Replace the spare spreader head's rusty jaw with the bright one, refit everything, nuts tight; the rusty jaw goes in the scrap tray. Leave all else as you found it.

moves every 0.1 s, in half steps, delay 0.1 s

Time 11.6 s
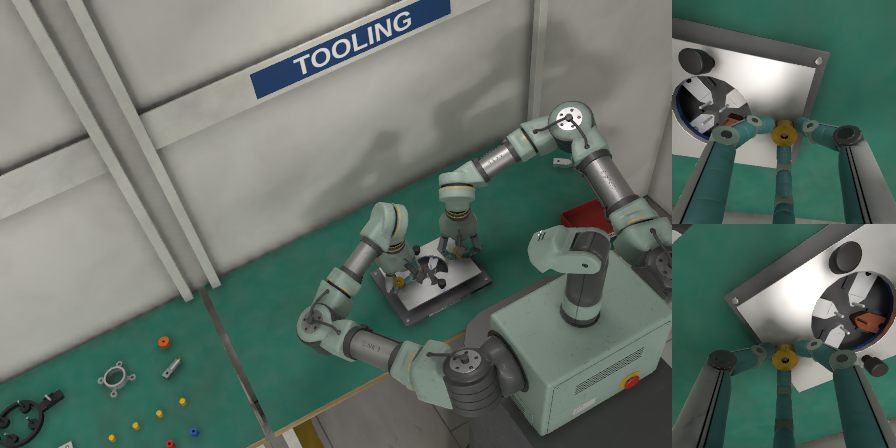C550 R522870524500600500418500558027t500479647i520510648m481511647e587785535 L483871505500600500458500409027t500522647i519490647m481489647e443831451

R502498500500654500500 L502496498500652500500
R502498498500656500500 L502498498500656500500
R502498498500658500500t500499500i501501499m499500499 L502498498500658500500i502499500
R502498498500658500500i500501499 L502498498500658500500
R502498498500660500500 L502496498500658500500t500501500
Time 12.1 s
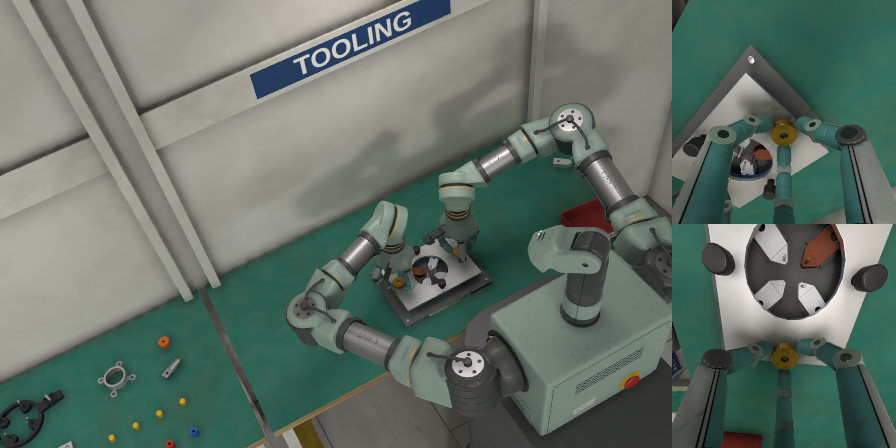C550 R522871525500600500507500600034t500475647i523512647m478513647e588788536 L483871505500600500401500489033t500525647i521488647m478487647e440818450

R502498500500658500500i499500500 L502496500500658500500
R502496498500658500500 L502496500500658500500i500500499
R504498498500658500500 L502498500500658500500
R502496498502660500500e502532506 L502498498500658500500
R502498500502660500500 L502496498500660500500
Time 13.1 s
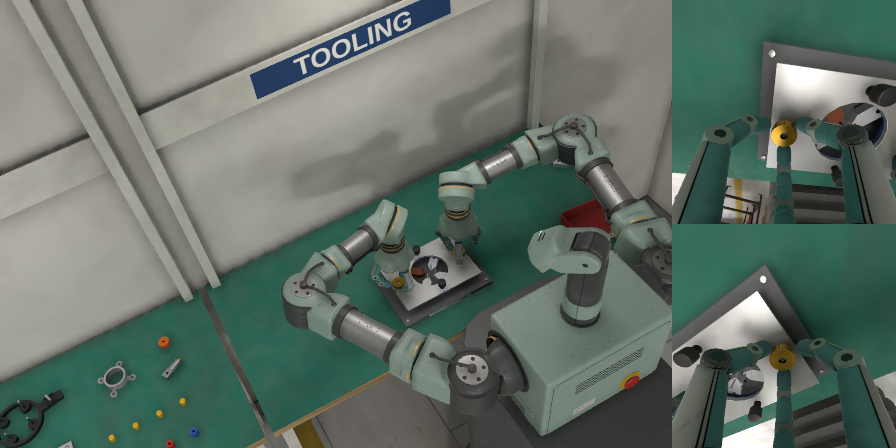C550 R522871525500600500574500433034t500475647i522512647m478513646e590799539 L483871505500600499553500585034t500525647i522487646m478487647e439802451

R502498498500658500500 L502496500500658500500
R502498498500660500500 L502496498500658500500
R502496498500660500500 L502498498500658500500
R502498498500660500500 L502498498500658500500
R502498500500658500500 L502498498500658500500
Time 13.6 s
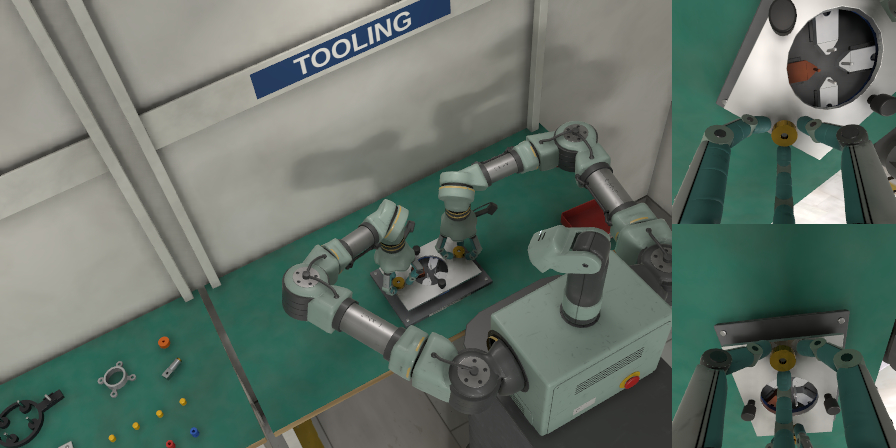C550 R522871524500600500472499404034t500475647i522512647m478513646e591805539 L483870505500600500599500490034t500525647i522487646m478487647e441796451

R502498500500658500500t500505500i495497500m504498500 L502498498500660500500t500495500i496502500m505503500
R502498500500658500500 L502496498500660500500
R502496498500648500500t500505500i495497500m504498500 L502496498500648500500t500495500
R502498498500604500500t500505500i497499500m504497500 L502496500500604500500t500495500i496502500m505503500
R502498498500556500500t500501499i496499498m502498499 Lt500498499i499501499m503501498
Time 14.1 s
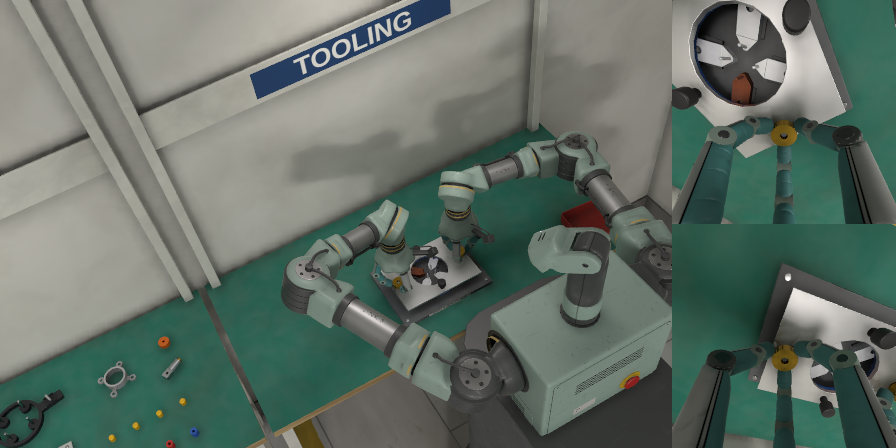C550 R522871525500600500402500483027t500479647i519510647m481512647e591813539 L483870505500600500535500406027t500522647i519488646m481490647e442790452

Rt500505498i491497496m507495497 Lt500495497i494505497m508504496
Rt500508496i486495493m511492494 L502498500500504500500t500491495i490507494m513506493
Rt500510496i484494493m513491493 Lt500489495i488508494m515507493
hold
R502496500500470500500 L502496500500470500500m513507494
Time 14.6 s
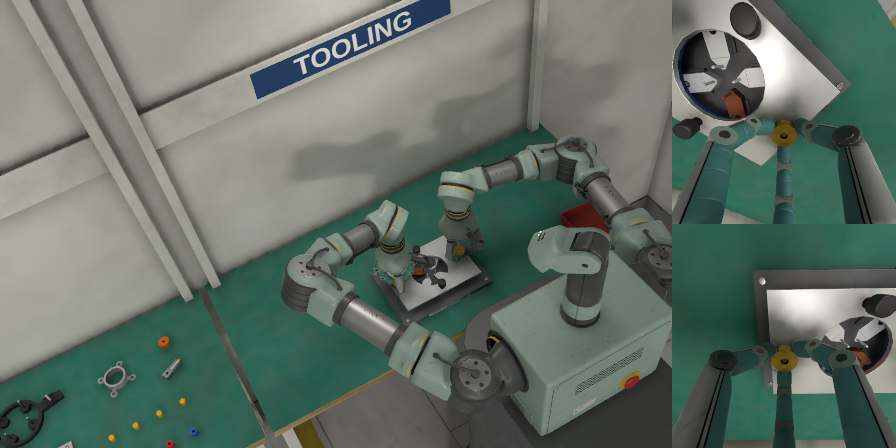C550 R522871524500600500400500507024t500481646i518509646m482511646e591815539 L483871505500600500511500401024t500521646i518490646m483491646e442790452

R502496500500422500500i485495493 L502496500500424500500
R502496500500378500500m513493494 L504496500500382500500
R502496500500352500500 L504496498500358500500
R502496500500344500500 L504496498500352500500
R502496498500342500500t500506497i490497496m510497496 L504496500500348500500
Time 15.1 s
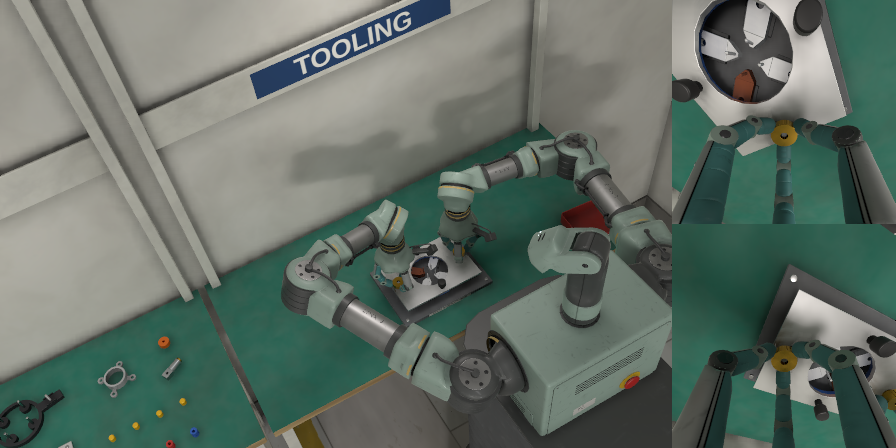C550 R522871524500600500411500455024t500481646i518509646m481510646e591811539 L483871505500600500559500420024t500520646i518491646m483490646e442792452

R502496498500342502500t500507497i489497495m511496495 L504496500500348500500i488505495
R502496498500342502500t500508496i487496494m513495494 L502496500500348500500e496534502
R502496498500342500500t500510496i486495494m515495493 L502496500500348502500
R502496498500342500500 L502496500500348502500m512509493
R502496496500342500500t500509496i487495494 L502496500502348502500
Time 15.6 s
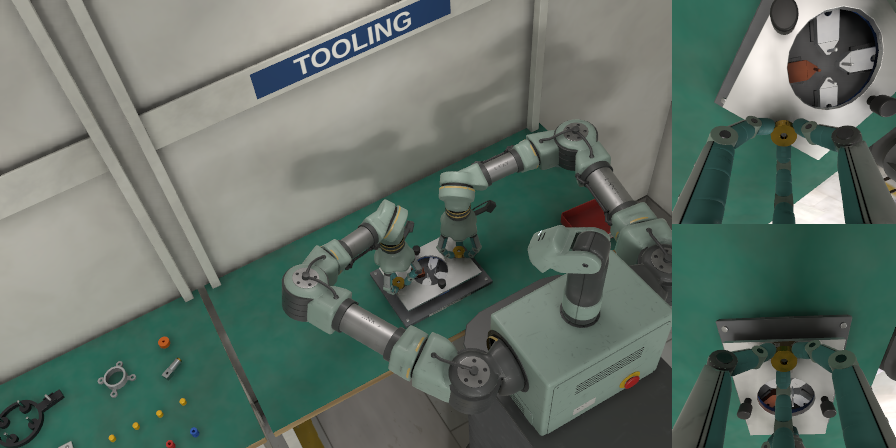C550 R522871525500600500501500400024t500481646i517509646m481510646e591803539 L483871505500600499599500513024t500520646i518490646m483490647e440797451

R504496496500342500500 L502496500502348500500
R504496496500342500500 L502496500502348500500
R504496496500342498500 L502496500500348500500
R506496496500342498500 L502496500500348500500
R506496496500342498500 L502496500500348502500
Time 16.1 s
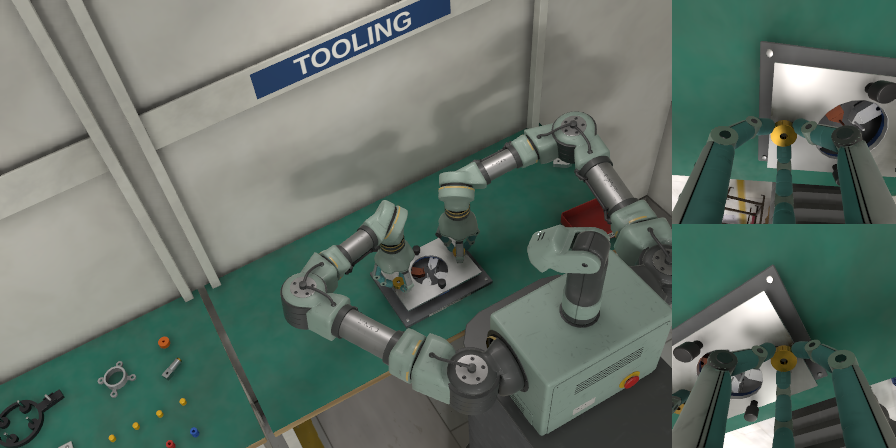C550 R522871525500600500590500457024t500481646i517509646m481510646e590796538 L483871505501600500536500593024t500520646i518490646m483490646e439803451

R506496496500342500500 L502494500500348502500
R506496496500342500500 L502496500500348500500
R506496496500342498500 L502496498500348500500
R508496498500344498500 L502496498500348500500
R508496498500344498500 L502496498500348500500
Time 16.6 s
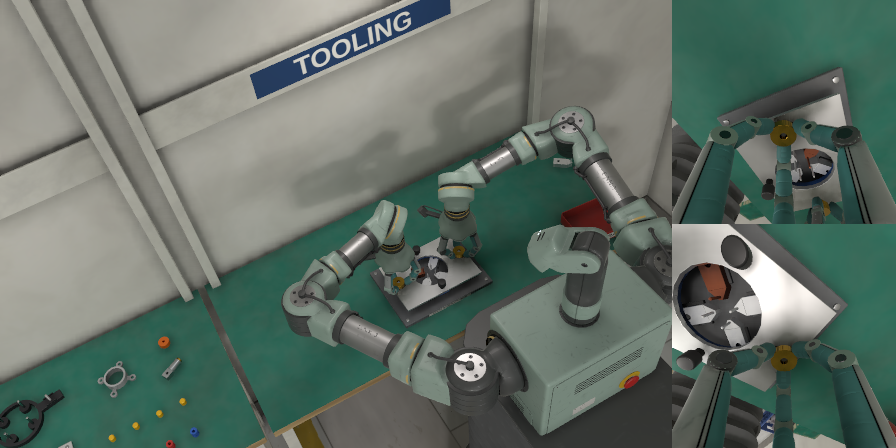C550 R522870525500600500578500562024t500480646i518509646m481510646e588791537 L483870505501600500435500576024t500520646i518489646m483490646e439810450

R508496498500344500500 L502496498500348500500e506546504
R506496500500342500500 L502496498500348500500
R506496500500342500500 L502496498500348500500
R506496500500342498500 L502496498500348500500
R506496500500342498500m513495494 L504496500498348500500t500491497m512509494
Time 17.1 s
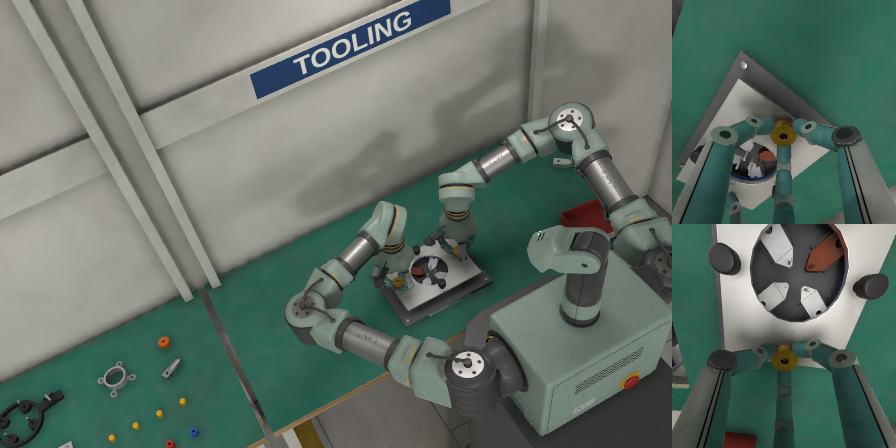C550 R522870524500600500480500598024t500481646i518509646m482511646e588787536 L483870505501600501402501480024t500520646i518489646m483490646e439819450

R506496500500372500500t500504498i493498497m506498497 L504496500498376500500t500496498i494503497m506504497
R504496502500418500500t500499500i500499500m500499500 L504496500500420500500t500500499i500499500m499500500
R504496502500492500500t500498500i501501500m499500500 L504496498500494502500t500501500i501499500m498499500
R504496500502566500500t500497500i502501500m498501500 L504496498500566502500t500502500i502498500m497499500
R504498500500620500500t500497500i502502500m498502500 L502496498500620500500t500502500i502498500m498499500
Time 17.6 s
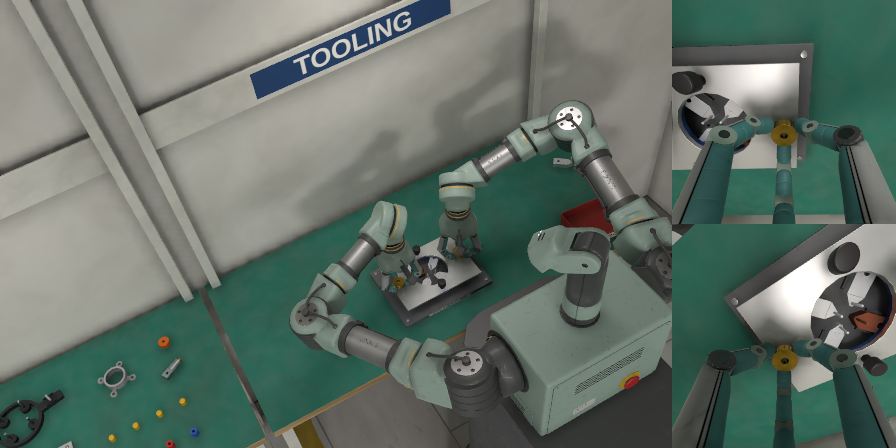C550 R522870524500600500417500556027t500479646i520509647m481511646e587785535 L483870505500600500442500419027t500522646i519489646m482489647e441825451

R504498498500648500500 L502496500500648500500i502499500
R502498500500656500500m500501500 L502496500500656500500m498498500
R502498498500658500500 L502498498500658500500t500501500
R502498498500658500500t500499500 L502498498500658500500t500501500i501500500
R502498498500658500500i500501499m499499500e504528508 L502498498500658500500t500501500
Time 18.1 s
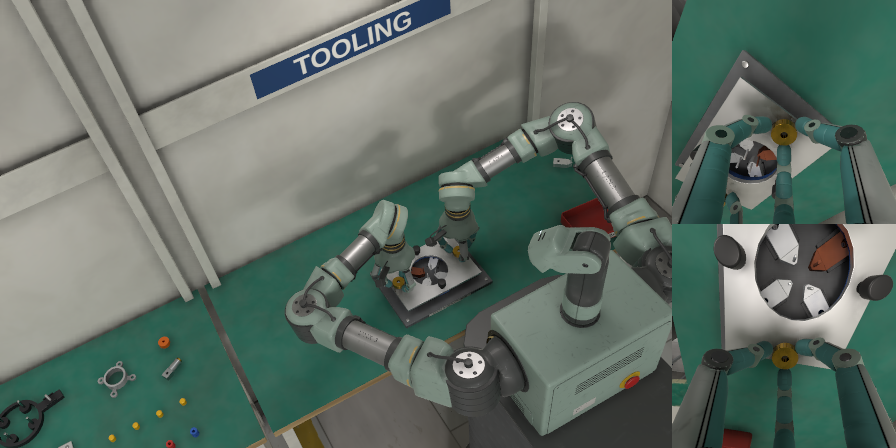C550 R522870525500600500498500600032t500477646i522511647m479513646e588787536 L483870505500600500400500500032t500524646i521488646m479488647e439816450

R502498498500660500500t500498500 L502496500500658500500t500501500
R502498498500660500500i500501500m499500500 L502496500500658500500
R502498500502660500500 L502496500500658500500
R502498498502658500500 L502498498500660500500
R502496498500658500500 L502496498500660500500
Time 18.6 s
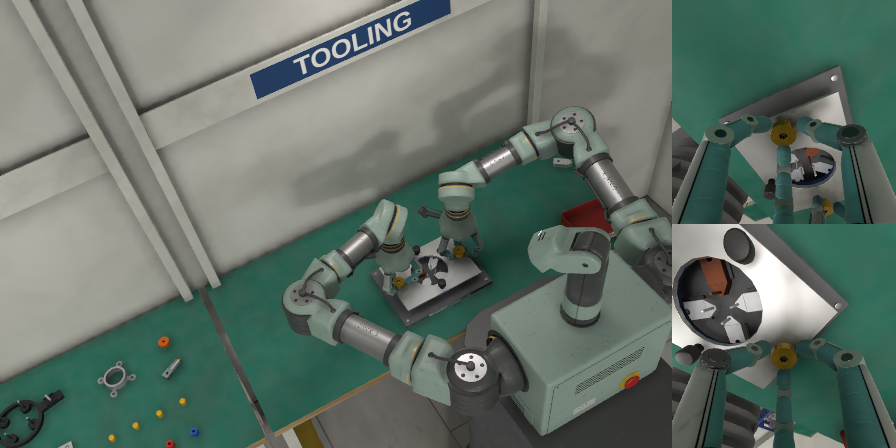C550 R522870524500600500589500546034t500475646i522512647m478513646e589792537 L483870505500600500456500590034t500525646i522488646m478487647e439808451

R502496498500658500500 L502496498500658500500
R504498500500658500500 L502496498500658500500
R502498500500658500500 L502498500500658500500
R502498498500658500500 L502498500500658500500
R502498498500660500500 L502498500500658500500
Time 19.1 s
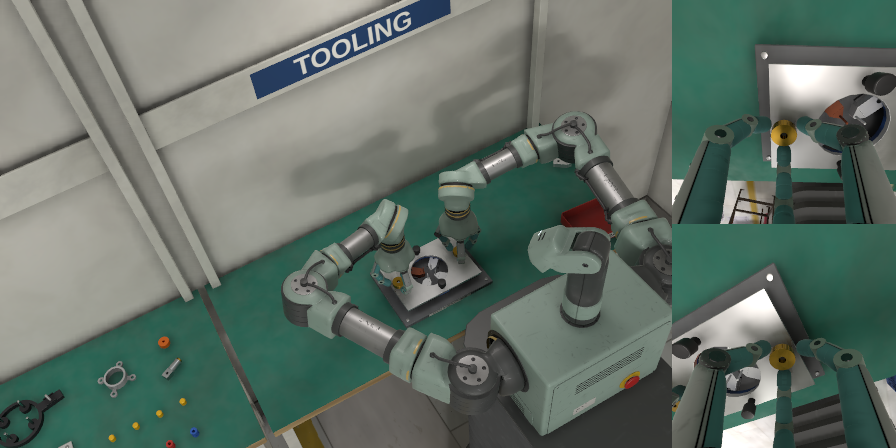C550 R522870525500600500580499440034t500474646i522512647m478513646e590797538 L483870505500600500562500578034t500525646i522488646m478487647e440800451

R502498498502660500500 L502498498500658500500
R502498498502660500500 L502496498500660500500
R502498498500658500500 L502496498500660500500
R502498498500658500500 L502496498500660500500
R504498500500658500500 L502498498500658500500
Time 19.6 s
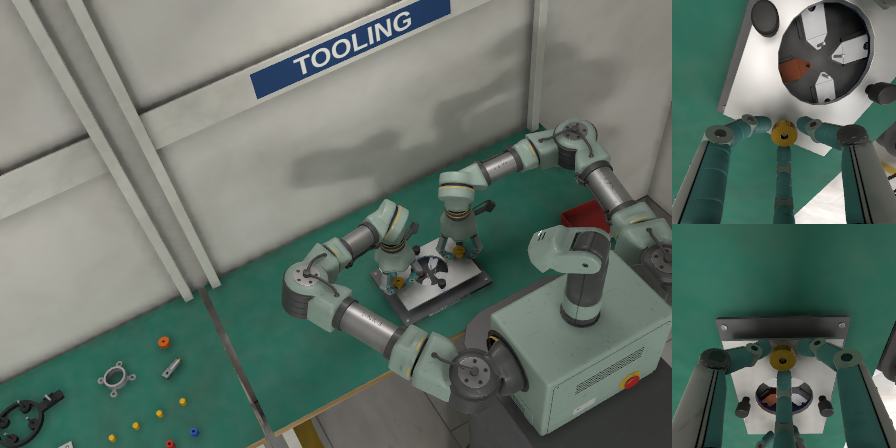C550 R522870524500600500481500402034t500474646i522512647m478513646e591803539 L483870505500600500598500478034t500525646i522488646m478487647e441794451

R502498500500658500500i499500500 L502498500500658500500m501501500
R502498500500658500500t500504500i495498500m504498500 L502498498500658500500t500496500i496502500m505503500
R502498498500658500500e498550498 L502496500500658500500
R502496498500628500500t500504500i495497499m504498500 L502496498500628500500t500496500m505503500
R502498498500580500500t500504500i499499499m501499500 L502496500500580500500t500501500i496502500m501500499
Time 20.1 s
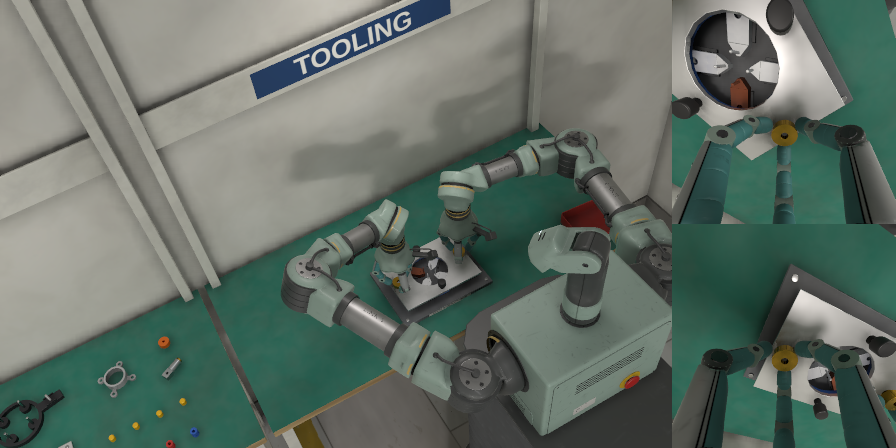C550 R522870525500600500407500463031t500476646i520512647m480512646e591811539 L483870505500600500534500406030t500523646i520488646m480489647e442789452

Rt500504501m499499500 Lt500501500
Rt500502501i499501500 Lt500496499i497503499m505502498
Rt500502499i493498498m506496498 L502498498t500492497i493505496m510506496
Rt500505496i488495495m511494495 Lt500492497i492506495m511506496
Rt500505497i489495496m509494496
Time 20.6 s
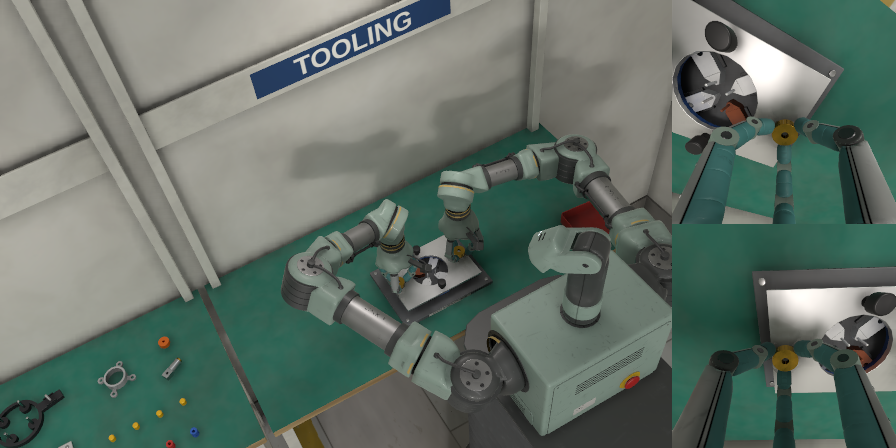C550 R522870524500600500400500509027t500480647i519510647m480512647e591815539 L483870505500600500488500401025t500522646i517489647m482490646e443788452

Rt500506497i489495495m509495496
Li492505496
L502498496t500493497i491505496m510506495
Ri489496496 Lt500492497
Li491506496m511506495
Lt500492497i490507495m512507494
Lt500491496i489508494m513508493
hold
R502496500500490500500 L504498498500488500500
R502496500500446500500i488496495m510496496 L504498498500446500500i488508494
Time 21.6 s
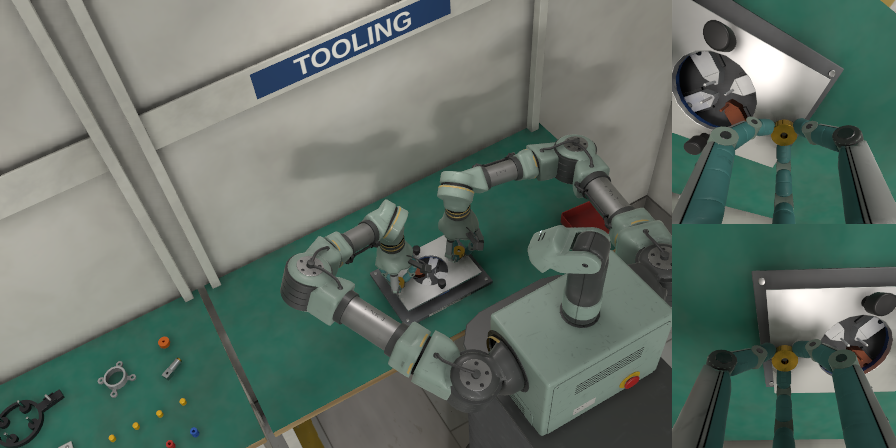C550 R522870524500600500400500509025t500481646i519509647m481511646e591815539 L483870505500600500489500401024t500521646i517489646m483490646e442788452

R502496500500398500500i489496495 L504498498500398500500
R502496498500362502500 L502498498500362500500
R502496498500348502500t500507497i487494494m512496495 L504498498500346500500e494532502
R502496498500344500500t500508497m513496495 L504498498500342500500
R502496498500342500500 L504498498500342500500
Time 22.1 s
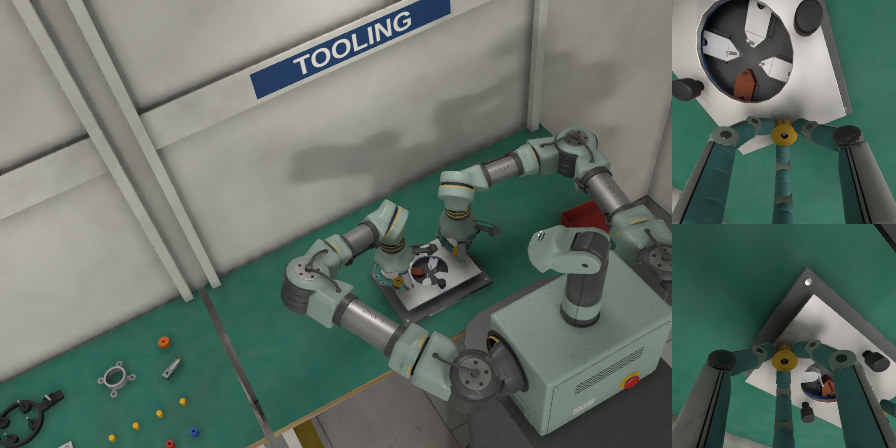C550 R522870525500600500422499437024t500481646i518509646m481510646e591810539 L483870505500600500561500420024t500520646i517490646m484489646e442791452

R502496498500342500500t500508496i487494493m514495494 L504496498500342500500i487506494
R502496498500342500500t500509496i486494494 L504498500500342500500
R504496496500342500500 L504498500500342500500
R504496496500342500500m515496494 L502498500500342500500
R504496496500340500500 L502496500502342500500
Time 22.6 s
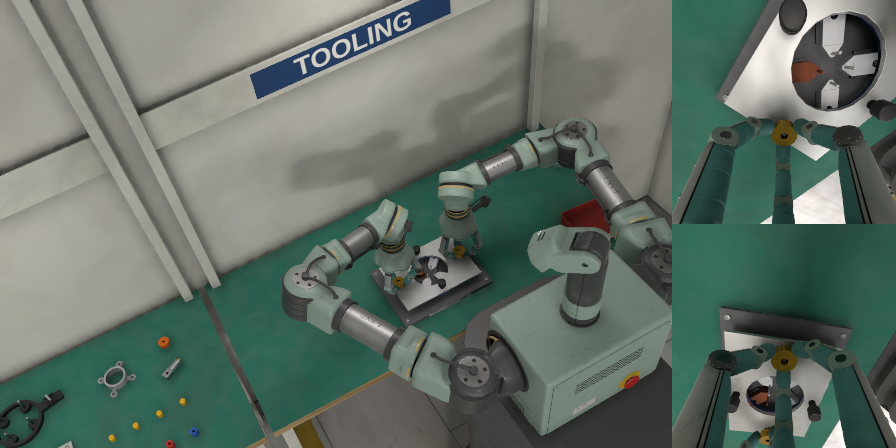C550 R522870525500600500511500401024t500481646i518509646m481510646e590802539 L483870505500600499600500508024t500520646i517490646m484489646e440797451

R504496496500340500500 L502496500502342500500
R504496496500340500500 L502496500500342502500
R504496496500342500500 L502498500500340500500
R506496496500342500500 L502498500500340500500
R506496496500342500500 L502496500500342500500
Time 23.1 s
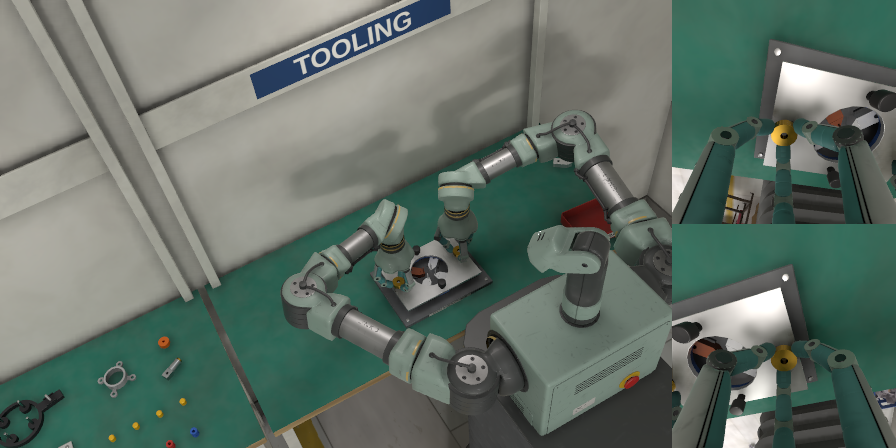C550 R522870525500600500594500466024t500480646i518508646m481510646e589795538 L483870505500600499537500593024t500521646i517490646m484490646e439803451

R506496496500342498500 L502498500500342502500
R506496498500342498500 L502498500500342502500i487505494m513510493
R506496498500342498500 L502498500500342502500
R506496498500342500500 L502498498500342500500
R506496500500342500500 L502498498500342500500
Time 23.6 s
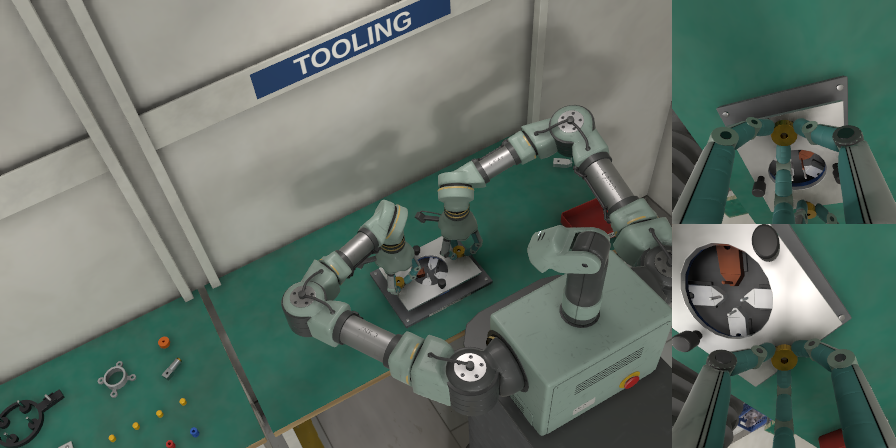C550 R522870524500600500564500577024t500480646i519508647m482511646e588790537 L483870505500600500425500566024t500520646i517489646m483490646e439810450

R506496500500342500500i485496493m513496495 L502496498500342500500
R506496500500342498500 L502498498500342500500e506550502
R506496500500342498500 L502498498500342500500
R504496500500342500500 L502498498500342500500
R504496500500352500500t500506497i489497495m509496496 L502498498498352500500t500494498i492504496m510506495
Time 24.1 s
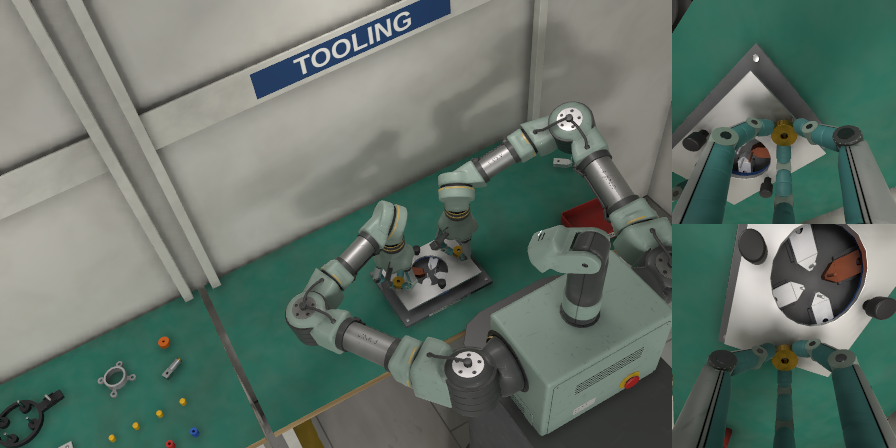C550 R522870524500600500459500591024t500481646i519508647m482511647e587786536 L483870505500600501408501462024t500520646i516489646m483490646e439819450

R504496502500394500500t500502499i497499499m503499499 L502498498498392500500t500498499i497501499m503502499
R504496500500450500500t500499500i501500500m499500500 L502498498500450500500t500501500i501500500m499500500
R504496500500532500500t500497500i502501500m499501500 L502498498500532500500t500502500i502499500m498499500
R502498500500596500500t500496500i503501500m498502500 L502498498500596500500t500503500i502498500m498499500
R502498500500638500500m498502500 L502496500500638502500
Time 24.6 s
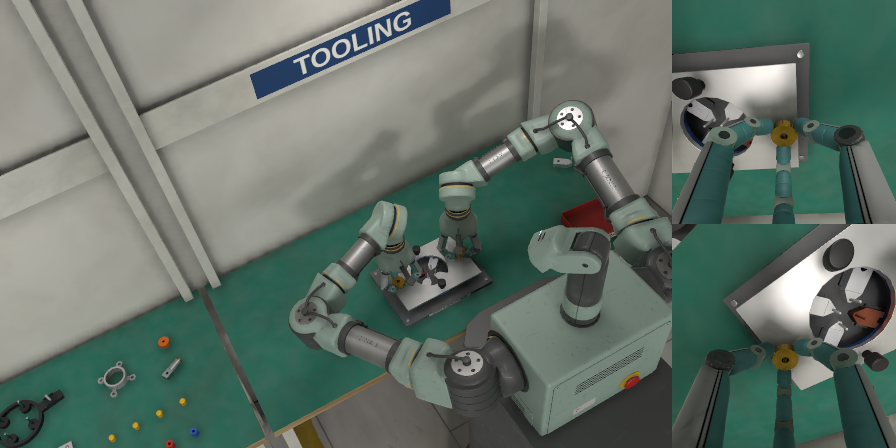C550 R522870524500600500424500564029t500479646i521509647m481512647e587785535 L483870505500600500433500426028t500522646i518488646m481489646e440824450

R502498500500652500500 L502496500500652500500t500501500m499500500
R502498498500656500500t500499500i501502500 L502496500500658500500i501500500m499500500
R504498498500658500500i500502500m499500500 L502496498500658500500i502500500m498499500
R502498498500660500500t500499501 L502496498500658500500t500501500
R502498498500660500500 L502496498502658500500
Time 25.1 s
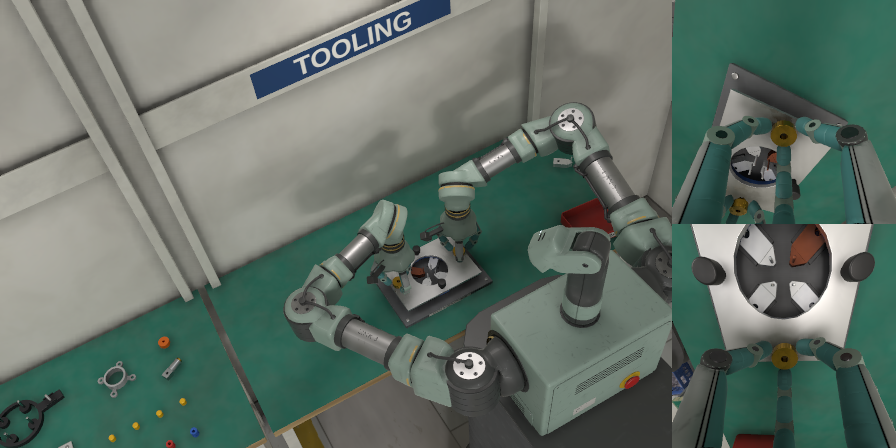C550 R522870525500600500520500598034t500476646i523512647m479513647e588787536 L483870505500600500403500523032t500524646i520487646m479488647e439815450

R502498498500658500500t500499500 L504498500500658500500m499500500
R502498498500658500500 L502498500500658500500
R502496500500658500500 L502498500500658500500t500501501
R504498498500660500500e506532508 L502496498500660500500
R502498498500660500500 L502496498500660500500
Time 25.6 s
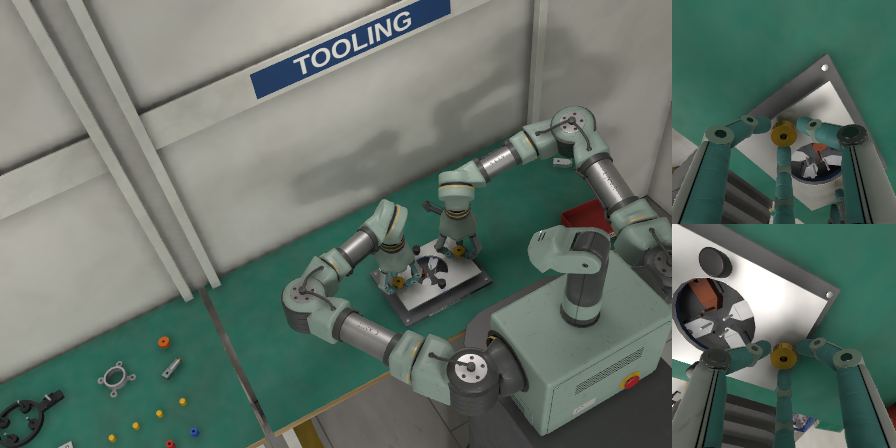C550 R522870525500600499597500525034t500475646i523512647m478513647e589791537 L483870505500600500478500597034t500525646i521487646m478488647e439807451

R504498498500658500500 L504496498500660500500
R502498498500658500500 L502496498500658500500
R502496500500658500500 L502496498500658500500
R502498498500658500500 L502498498500658500500
R502498500500660500500 L502498500500658500500
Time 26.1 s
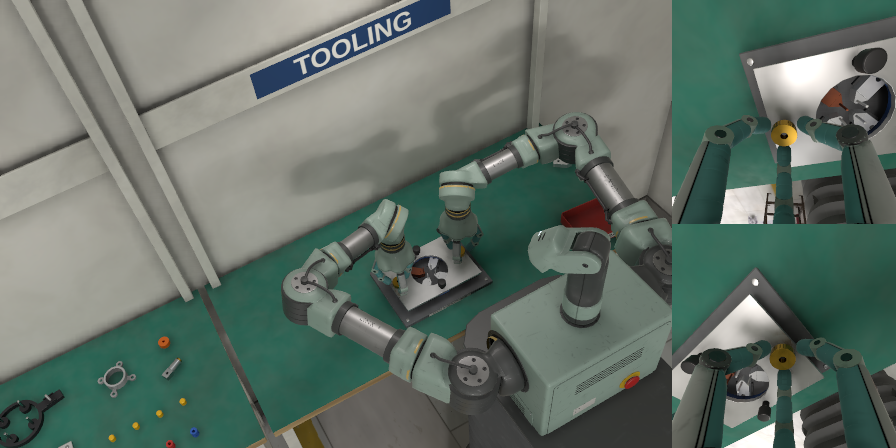C550 R522870524500600499565500424035t500475646i523512647m478513647e590797538 L483870505500600500578500562034t500526647i521487646m478488647e440799451

R502498498500660500500 L502498500500658500500
R502498500500660500500 L502498500500658500500
R502498498500658500500 L502496498500658500500
R502498498500658500500 L502496498500658500500
R502498498500658500500 L502496498500660500500
